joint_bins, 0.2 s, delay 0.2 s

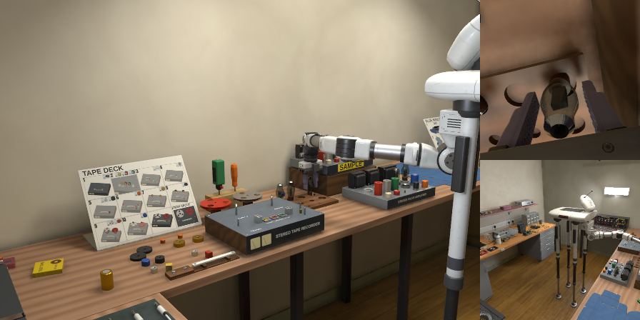R joints -36 93 96 63 -96 -86 -25, 890 55 57, 0 0 -100, -2 -100 0, 51. Torso joints 604. Base. Camera -560 1444 610, 81 -55 -21, -57 -82 -3

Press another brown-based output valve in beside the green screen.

128 128 128 128 128 128 128 26 128 128 128 128
